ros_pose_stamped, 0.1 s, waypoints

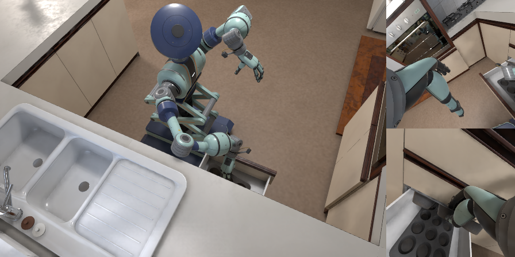R 523 -387 596, 9 -10 -99, -7 -99 9, 1, tips 15 38 123, 24 54 124, 7 55 124, -10 43 55. L 452 -34 1036, 0 -1 -100, -100 0 0, 96, tips 15 12 123, 21 -106 124, 4 -106 125, -13 -107 122. Camera 675 -934 2034, -28 44 -85, 89 45 -7
right_pose: {position: {x: 0.5225, y: -0.3868, z: 0.5958}, orientation: {x: 0.997, y: -0.033, z: 0.047, w: 0.047}}
right_gripper: {position: 0.0015}
right_thumb: {thumb_x: 0.0153, thumb_y: 0.0382, thumb_z: 0.1227}
right_index: {index_x: 0.0245, index_y: 0.0543, index_z: 0.1240}
right_middle: {middle_x: 0.0067, middle_y: 0.0550, middle_z: 0.1240}
right_ring: {ring_x: -0.0100, ring_y: 0.0430, ring_z: 0.0552}
left_pose: {position: {x: 0.4521, y: -0.0339, z: 1.0361}, orientation: {x: 0.708, y: -0.706, z: 0.001, w: 0.003}}
left_gripper: {position: 0.0960}
left_thumb: {thumb_x: 0.0150, thumb_y: 0.0120, thumb_z: 0.1231}
left_index: {index_x: 0.0211, index_y: -0.1056, index_z: 0.1242}
left_middle: {middle_x: 0.0040, middle_y: -0.1062, middle_z: 0.1253}
left_ring: {ring_x: -0.0125, ring_y: -0.1069, ring_z: 0.1215}

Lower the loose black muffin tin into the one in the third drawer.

right_pose: {position: {x: 0.5203, y: -0.3944, z: 0.5946}, orientation: {x: 0.997, y: -0.037, z: 0.047, w: 0.052}}
right_gripper: {position: 0.0000}
right_thumb: {thumb_x: 0.0205, thumb_y: 0.0605, thumb_z: 0.1128}
right_index: {index_x: 0.0202, index_y: 0.0408, index_z: 0.1178}
right_middle: {middle_x: 0.0044, middle_y: 0.0356, middle_z: 0.1093}
right_ring: {ring_x: -0.0100, ring_y: 0.0430, ring_z: 0.0553}
left_pose: {position: {x: 0.4510, y: -0.0406, z: 1.0363}, orientation: {x: 0.708, y: -0.706, z: 0.000, w: 0.000}}
